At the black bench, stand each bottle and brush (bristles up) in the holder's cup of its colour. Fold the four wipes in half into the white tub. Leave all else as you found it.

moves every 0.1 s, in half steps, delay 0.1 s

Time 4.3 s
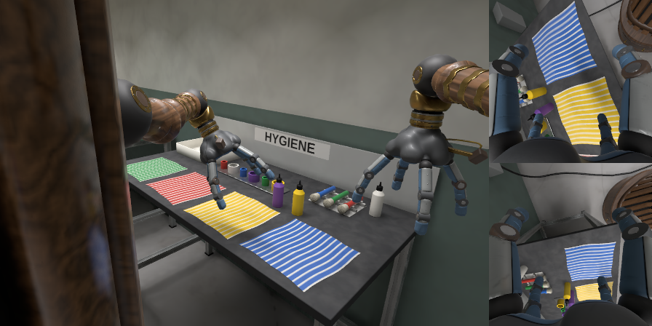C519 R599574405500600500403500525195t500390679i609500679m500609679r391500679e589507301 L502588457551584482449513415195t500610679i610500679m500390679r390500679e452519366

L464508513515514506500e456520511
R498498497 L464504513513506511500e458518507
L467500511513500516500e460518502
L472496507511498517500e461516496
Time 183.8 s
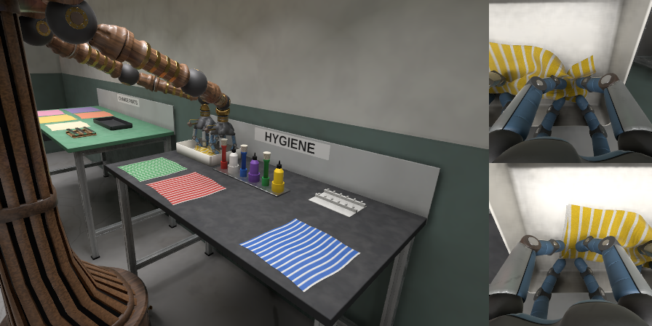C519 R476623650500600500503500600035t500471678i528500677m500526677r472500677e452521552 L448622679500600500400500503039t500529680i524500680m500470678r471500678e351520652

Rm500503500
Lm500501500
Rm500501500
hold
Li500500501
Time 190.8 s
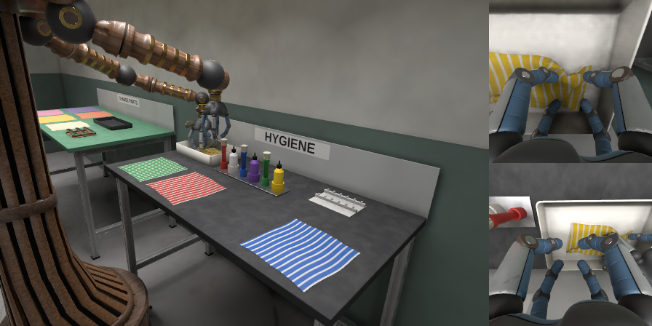C519 R467594639500600500503500600050t500465679i534500679m500535679r465500679e470512534 L445624678500600500400500502077t500549678i547500678m500453678r455500679e347521654

L496500500t500504500i505500501m500495501r501500500
L496498500t500494499i494500499m500507499r507500498
L495498498t500489499i487500498m500513498r511500497
L495500498t500490499i487500498m499513498r510500497
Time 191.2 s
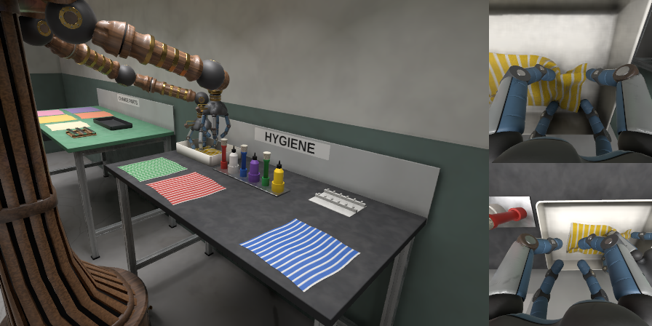C519 R467594639500600500503500600050t500465679i534500679m500535679r465500679e470512534 L444624678500600500400500502082t500551678i550500678m500450678r457500678e346522655

L496498500t500501501i501500502m500500501r493500502
Lt500501501i503500502m500498501r498500502
L496498500t500497500i498500500m500503500r504500500
Lt500497500i497500500m500503500r506500499
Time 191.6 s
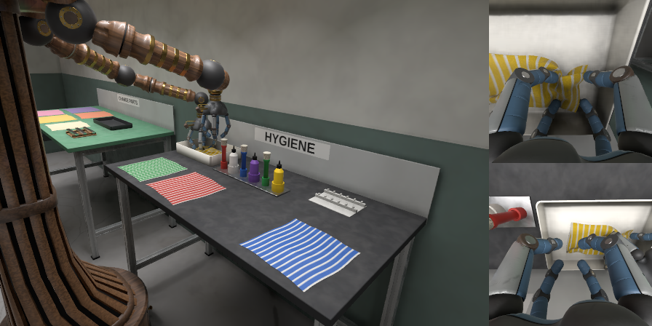C519 R467594639500600500503500600050t500465679i534500679m500535679r465500679e470512534 L443624678500600500400500502072t500547678i545500678m500456678r458500678e346522655

Li498500500
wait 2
L499492498i501500500m500500501r499500501
L498484497
L498476497m500499500
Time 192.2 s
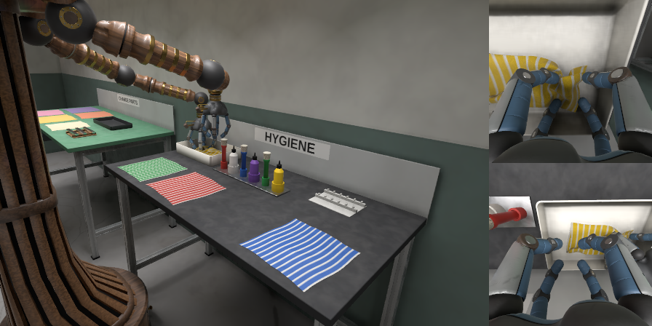C519 R467594639500600500503500600050t500465679i534500679m500535679r465500679e470512534 L443623678500600500400500502067t500544678i543500678m500458678r463500678e345522655

L497472499e509484504
L498464497t500502501i503500501m500496501r491500501
L496458493t500503501i504500501m500495501r490500501
L489454488r492500500
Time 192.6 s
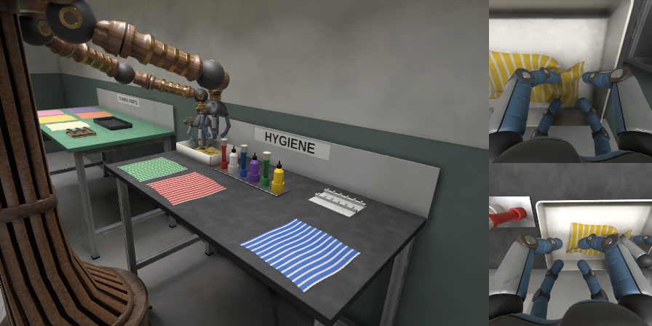C519 R467594639500600500503500600050t500465679i534500679m500535679r465500679e470512534 L443619679500600500400500502068t500545678i544500678m500457678r462500678e344519658

L482450485
L479448482
L478450480e484480516
L479456479e487480514
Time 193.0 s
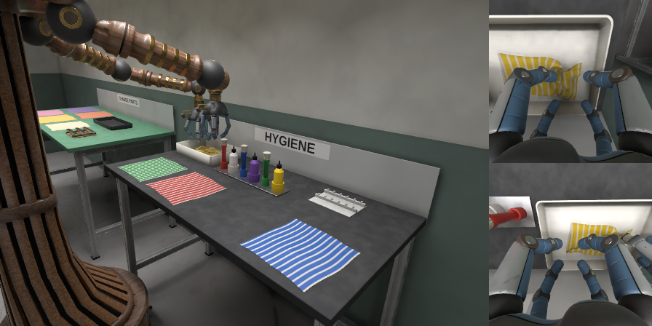C519 R467594639500600500503500600050t500465679i534500679m500535679r465500679e470512534 L441609676500600501400500502075t500547679i547500679m500453679r453500679e337516662

L483460482
L484466484
L485470485
L489474488
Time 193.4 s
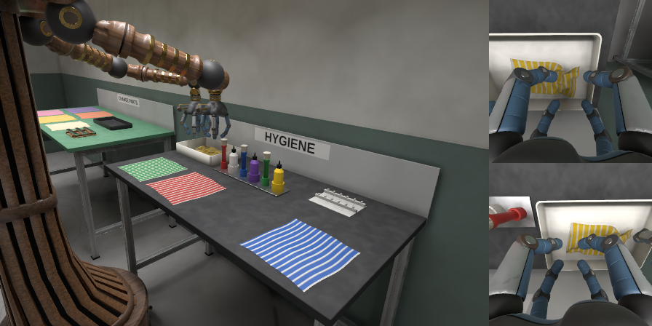C519 R467594639500600500503500600050t500465679i534500679m500535679r465500679e470512534 L436599672500600501400500502075t500547679i547500679m500453679r452500679e332512665

L491478491
L492484493
L494488494
L497492495
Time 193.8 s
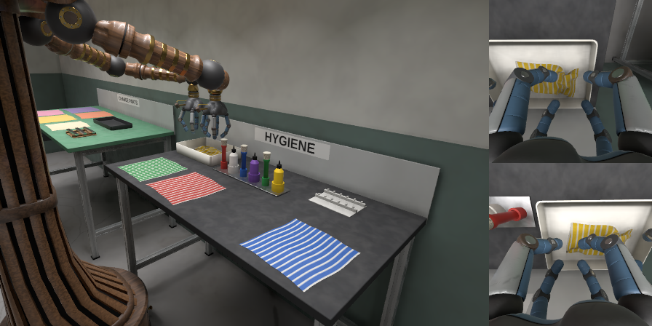C519 R467594639500600500503500600050t500465679i534500679m500535679r465500679e470512534 L434594670500600500400500502075t500547679i547500679m500453679r452500679e329511667

hold
hold
R495498491t500497500i504500500m500503500r497500500 L492498493t500496500i497500500m500504500r502500500
R489498483t500493500i508500500m500507500r493500500 L484498488t500495500i495500500m500506500r504500500
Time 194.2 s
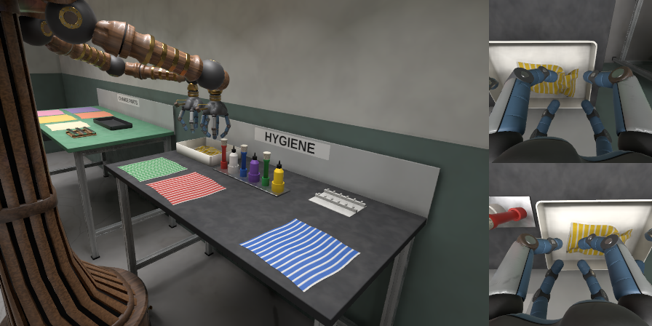C519 R467594639500600500503500600050t500465679i534500679m500535679r465500679e470512534 L434593670500600500400500502075t500547679i547500679m500453679r452500679e329510667

R483498473 L475498484r504500500
R479496466 L466498480i499500499m500502499r501500500e481500506
R472498458 L459498472t500496499i495500499m500506498r505500499
R467498452 L453498469t500499500i499500500m500501500r502500500
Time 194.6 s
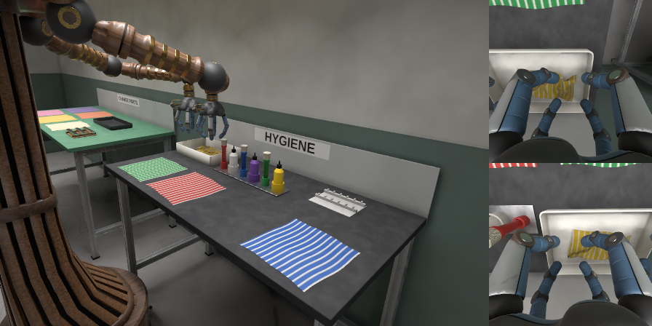C519 R463594633500600501503499600064t500458679i542500679m500542679r459500679e472513529 L428593666500600500400500502064t500542679i543500678m500458679r456500679e324511668

R460498444e514512463 L443500463m500499501
R456498437498498501500e514510460 L436500460m500498501
R455502436e509516458 L437502457t500501500
R453504437e505520460 L438506454
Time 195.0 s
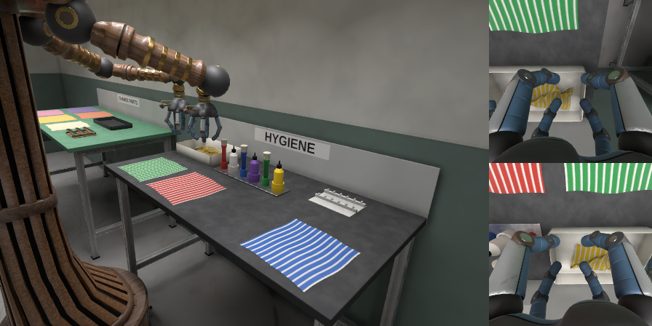C519 R454594621500600501502499600064t500458679i542500679m500542679r458500679e476516519 L415594659501600501400501502063t500541679i541500679m500459679r458500679e312513670

R452508438e505520463 L438510454
R450512439e503520464 L438514454
R449516441 L442516452
R450518443 L443518451
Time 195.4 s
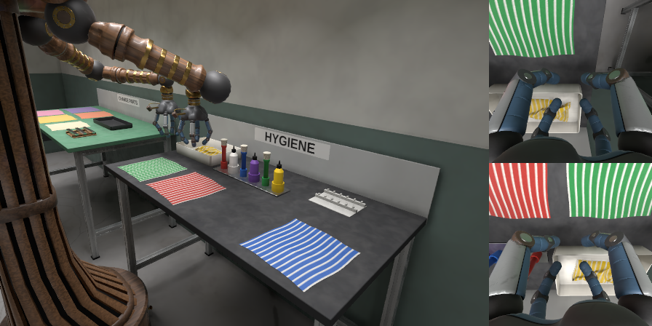C519 R443596607500600501502499600064t500458679i542500679m500542679r458500679e477521509 L401596649501600501400501502063t500542679i541500679m500459679r458500679e300517670

R448520444 L443518451e464516493
R447520445 L443520451e465512494
R448520444 L442520450
R448522444e494520476 L443520451
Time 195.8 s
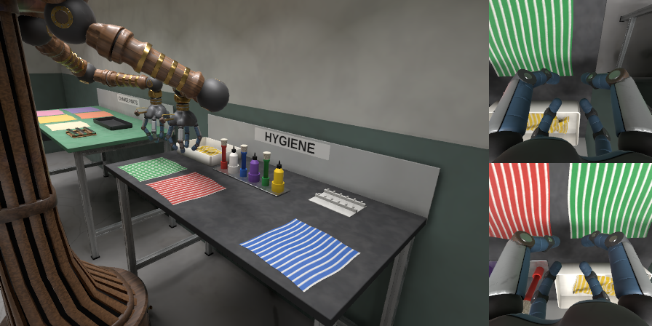C519 R433600597500600501502499600064t500458679i542500679m500542679r458500679e477527502 L390600640501600501400501502063t500542679i541500679m500459679r458500679e290521668

R449522446e494518476 L443520451
R449522446e492520477 L445522450
R451522449 L450522455
R457524455 L454524459
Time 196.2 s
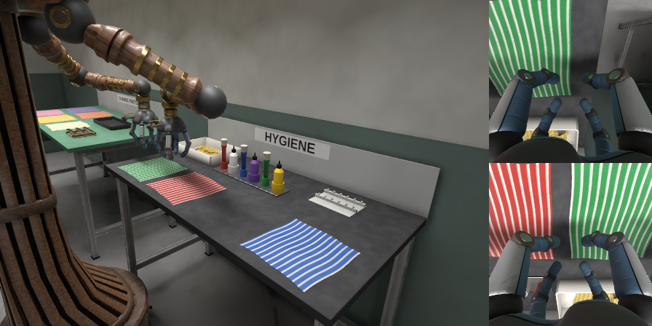C519 R420606584500600501502499600064t500458679i542500679m500542679r458500679e475531495 L377606628501600500400501502063t500542679i541500679m500459679r458500679e281524665

R466532464 L464532468
R476540472 L474540478
R487544484 L486544487
R496542493 L494542494
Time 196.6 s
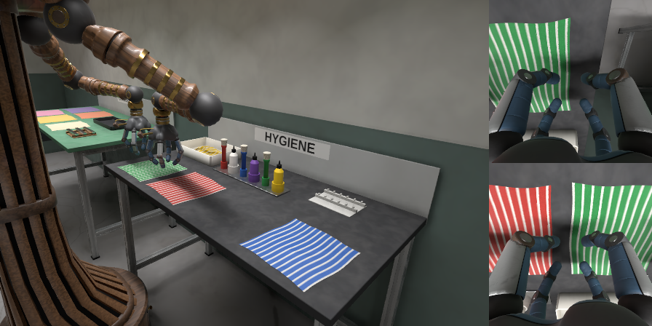C519 R414613577500600500502500600064t500458679i542500679m500542679r458500679e472537491 L370614622500600500400500502063t500542679i541500679m500459679r458500679e275528662

R498538497 L496538497
R498534497 L499532498
R499528498 L499526498
R499520498e499502503 L499520498
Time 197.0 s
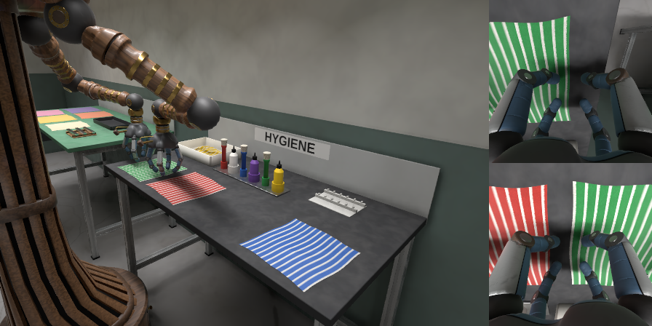C519 R413622576500600500502500600064t500458679i542500679m500542679r458500679e470540490 L369622622500600500400500502063t500542679i541500679m500459679r458500679e274532660

R499514498 L499514498
R499510498 L499510498
R499506498
L499502498m500499500
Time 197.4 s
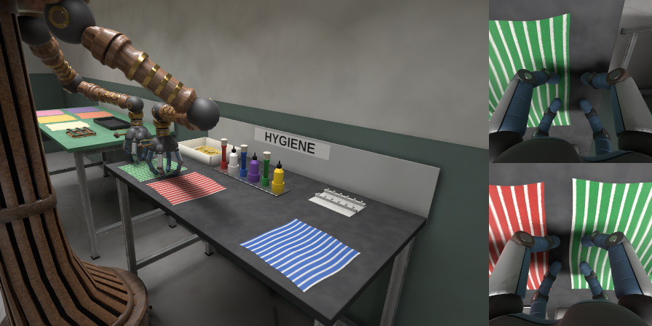C519 R413625577500600500502500600064t500458679i542499678m500542679r458500679e470541490 L369625622500600500400500502063t500542679i541500679m500459679r458500679e274533659

hold
Ri500501501
Li501500501
Rm501500501 Lm500498501
Rt500502500i498501500m501498500r503500500 Lt500497500i498500501m500501501r502500501
Rt500505500i495501500m501495500r505500500 L500502496t500495500i496500500m500504500r504500500
R497502499r505500500 L502502495t500495500i495500500m500505500r505500500
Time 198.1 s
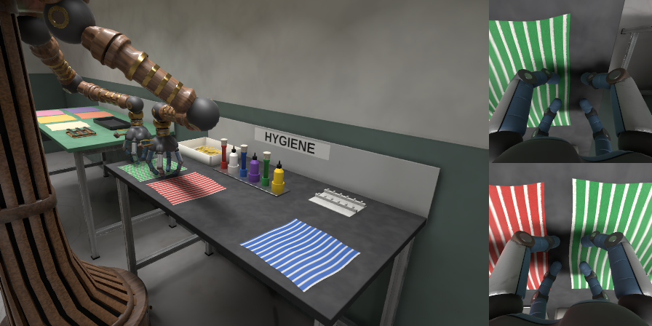C519 R413625577500600500502500600064t500458679i542499679m499541679r458500679e470541490 L369625622500600500400500502063t500542679i541500679m500459679r458500679e274533659

R497502502t500505500i500501500m500495500r506500500 L502502495t500495500i495500500m501505500r506500500
R497504502t500504500m500495500r506500500 L503502496t500495500i495499500m502505500r505500500
R497504502t500504500i501501500m500495500r506500500 L503502496t500495500i495499500m501505500r505500500
Rt500504500m500495500r506501499 L503502496t500495500i494498500m501505500r505500500
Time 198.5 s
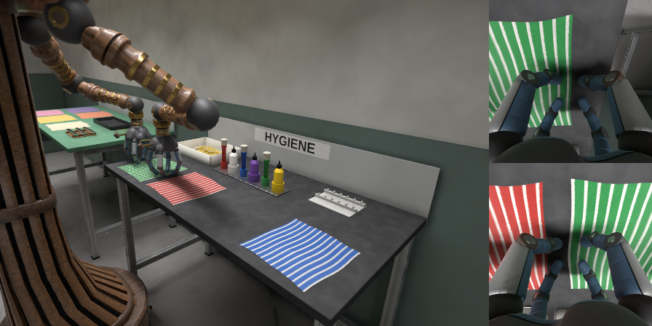C519 R413625577500600500502500600051t500465679i540499679m500536679r463499679e470541491 L370625621500600500400500502051t500534679i537502679m499464679r464500679e275534659

R494504501t500504500m500495500r507501499 L503502496t500495500i494497500m501505500r505500500
Rt500504500m500499500r506501500 L503502496t500495500i499497500m501505500r505500500
R495502498t500504500r505500500 L503502496t500495500m501506500r506500500
R493502499t500504500r505500500 L505502497t500495500m501506500r506500500
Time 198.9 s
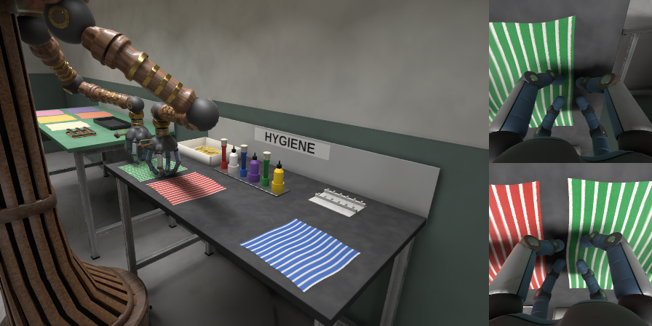C519 R412625578500600501502499600043t500470679i540499678m498533679r471500679e469541492 L370625620500600499400500502039t500528679i534503679m499469679r470500679e276534659

R494502501t500504500m502501500r505500500 L504502495t500495500i501497500m501506500r506500500
R494502501t500504500r505500500 L502502495t500495500m501506500r506500500
R492502502t500504500r506501499 L501502493t500495500m501506500r506500500
R490504503t500504500r507501499 L501502493t500495500m501501500r506500500
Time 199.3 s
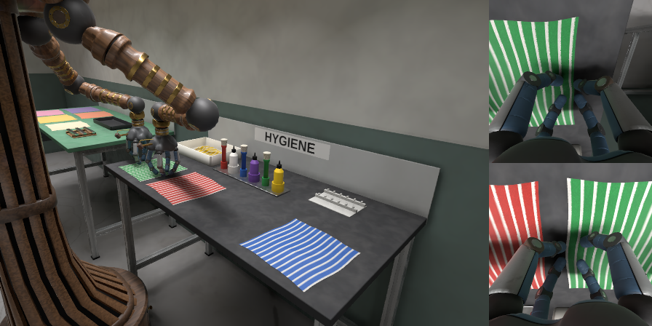C519 R412625578500600500502500600038t500475679i540499679m500533679r474499680e469541492 L372625620501600500400501502027t500521679i534501679m499474679r477500679e277535659

R492502502t500505500 Lt500494500m502500499r506500499
R494502501t500505500r505501500 L501502493t500494500r507500499
R495502503t500505500r505501500 L502502492t500494500r507500499
R495502503t500505500r506501500 L503502494t500494500r506500500
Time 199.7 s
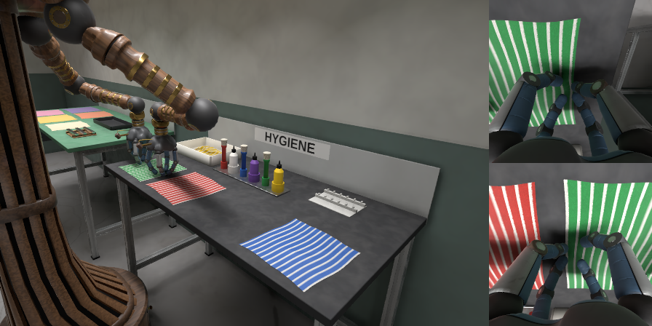C519 R411625579500600500502500600033t500481679i540499679m500533679r479499679e468542494 L372625619500600500400500502019t500514679i534500679m499476679r484500679e277535659

R494502501t500505500r506501499 L503502494t500494499r505500500
R494504501t500505500r507501499 L505504493t500493499r506500499
Rt500505500r506501499 Lt500492499r508500500
Rt500505500r506501500 Lt500492500r502499499
